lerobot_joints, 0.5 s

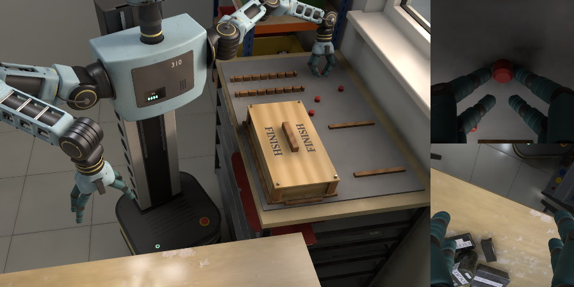R joints -4 122 13 126 -60 78 127, 363 -303 207, 0 0 -100, 0 100 0, 112, tips 19 -66 131, 19 66 131, -19 66 131, -19 -66 131. L joints 79 121 -112 55 -45 71 -13, 82 735 33, 31 -14 -94, 39 92 0, 23, tips 18 20 131, 19 -19 131, -19 -16 131, -19 16 131. Torso joints 642. Base. Camera 956 -366 980, -58 38 -72, 53 85 2
{"right_j1.pos": -4.2, "right_j2.pos": 121.6, "right_j3.pos": 12.8, "right_j4.pos": 125.7, "right_j5.pos": -59.6, "right_j6.pos": 77.8, "right_j7.pos": 127.1, "right_grip.pos": 100, "right_thumb_x.pos": 18.6, "right_thumb_y.pos": -65.8, "right_thumb_z.pos": 131.2, "right_index_x.pos": 18.6, "right_index_y.pos": 65.7, "right_index_z.pos": 131.2, "right_middle_x.pos": -18.6, "right_middle_y.pos": 65.7, "right_middle_z.pos": 131.2, "right_ring_x.pos": -18.6, "right_ring_y.pos": -65.7, "right_ring_z.pos": 131.2, "left_j1.pos": 79.0, "left_j2.pos": 121.5, "left_j3.pos": -112.4, "left_j4.pos": 55.1, "left_j5.pos": -44.6, "left_j6.pos": 71.3, "left_j7.pos": -12.7, "left_grip.pos": 21, "left_thumb_x.pos": 18.3, "left_thumb_y.pos": 20.1, "left_thumb_z.pos": 131.4, "left_index_x.pos": 18.6, "left_index_y.pos": -19.3, "left_index_z.pos": 131.0, "left_middle_x.pos": -18.6, "left_middle_y.pos": -15.5, "left_middle_z.pos": 131.2, "left_ring_x.pos": -18.6, "left_ring_y.pos": 15.7, "left_ring_z.pos": 130.9, "t1.pos": 642.3, "forward.pos": 0.0, "left.pos": 0.0, "turn_left.pos": 0.0}

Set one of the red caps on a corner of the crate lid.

{"right_j1.pos": -4.2, "right_j2.pos": 121.6, "right_j3.pos": 12.7, "right_j4.pos": 125.7, "right_j5.pos": -59.7, "right_j6.pos": 77.9, "right_j7.pos": 127.1, "right_grip.pos": 100, "right_thumb_x.pos": 18.6, "right_thumb_y.pos": -65.8, "right_thumb_z.pos": 131.2, "right_index_x.pos": 18.6, "right_index_y.pos": 65.7, "right_index_z.pos": 131.2, "right_middle_x.pos": -18.6, "right_middle_y.pos": 65.7, "right_middle_z.pos": 131.2, "right_ring_x.pos": -18.6, "right_ring_y.pos": -65.7, "right_ring_z.pos": 131.2, "left_j1.pos": 75.0, "left_j2.pos": 123.8, "left_j3.pos": -106.9, "left_j4.pos": 58.4, "left_j5.pos": -45.3, "left_j6.pos": 72.7, "left_j7.pos": -10.6, "left_grip.pos": 1, "left_thumb_x.pos": 18.3, "left_thumb_y.pos": -2.4, "left_thumb_z.pos": 121.9, "left_index_x.pos": 18.6, "left_index_y.pos": 12.4, "left_index_z.pos": 115.1, "left_middle_x.pos": -18.6, "left_middle_y.pos": 15.4, "left_middle_z.pos": 115.7, "left_ring_x.pos": -18.6, "left_ring_y.pos": -15.1, "left_ring_z.pos": 115.2, "t1.pos": 642.4, "forward.pos": -0.2, "left.pos": 0.1, "turn_left.pos": 0.0}
